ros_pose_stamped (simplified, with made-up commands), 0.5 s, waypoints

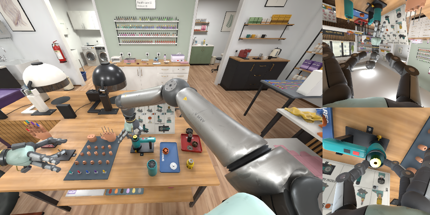R 643 -58 139, -1 0 -100, 3 100 0, 32, tips 0 -26 145, 23 101 130, 0 24 146, -23 101 131. L 584 267 294, 17 -93 -34, 98 17 0, 44, tips 0 31 145, 23 -101 131, 0 -30 147, -23 -101 131. Base. Head -24 36. Camera 136 -32 732, 74 -32 -59, -40 -92 0
right_pose: {position: {x: 0.6430, y: -0.0577, z: 0.1389}, orientation: {x: -0.016, y: -1.000, z: 0.002, w: 0.004}}
right_gripper: {position: 0.0319}
right_thumb: {thumb_x: 0.0000, thumb_y: -0.0255, thumb_z: 0.1446}
right_index: {index_x: 0.0230, index_y: 0.1013, index_z: 0.1300}
right_middle: {middle_x: 0.0000, middle_y: 0.0241, middle_z: 0.1462}
right_ring: {ring_x: -0.0230, ring_y: 0.1006, ring_z: 0.1311}
left_pose: {position: {x: 0.5836, y: 0.2667, z: 0.2939}, orientation: {x: 0.527, y: 0.627, z: -0.368, w: 0.441}}
left_gripper: {position: 0.0438}
left_thumb: {thumb_x: 0.0000, thumb_y: 0.0314, thumb_z: 0.1449}
left_index: {index_x: 0.0230, index_y: -0.1011, index_z: 0.1306}
left_middle: {middle_x: 0.0000, middle_y: -0.0301, middle_z: 0.1469}
left_ring: {ring_x: -0.0230, ring_y: -0.1008, ring_z: 0.1308}
base: {forward: 0.0000, left: 0.0000, turn_left: 0.000}
head: {pan: -0.413, tilt: 0.633}

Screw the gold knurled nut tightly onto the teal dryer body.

right_pose: {position: {x: 0.6429, y: -0.0596, z: 0.1383}, orientation: {x: 0.518, y: -0.855, z: 0.002, w: 0.005}}
right_gripper: {position: 0.0328}
right_thumb: {thumb_x: 0.0000, thumb_y: -0.0257, thumb_z: 0.1444}
right_index: {index_x: 0.0230, index_y: 0.1023, index_z: 0.1293}
right_middle: {middle_x: 0.0000, middle_y: 0.0243, middle_z: 0.1462}
right_ring: {ring_x: -0.0230, ring_y: 0.1035, ring_z: 0.1279}
left_pose: {position: {x: 0.5836, y: 0.2665, z: 0.2936}, orientation: {x: 0.527, y: 0.627, z: -0.368, w: 0.440}}
left_gripper: {position: 0.0442}
left_thumb: {thumb_x: 0.0000, thumb_y: 0.0314, thumb_z: 0.1450}
left_index: {index_x: 0.0230, index_y: -0.1033, index_z: 0.1284}
left_middle: {middle_x: 0.0000, middle_y: -0.0300, middle_z: 0.1470}
left_ring: {ring_x: -0.0230, ring_y: -0.1031, ring_z: 0.1286}
base: {forward: -0.0001, left: -0.0001, turn_left: 0.000}
head: {pan: -0.410, tilt: 0.633}
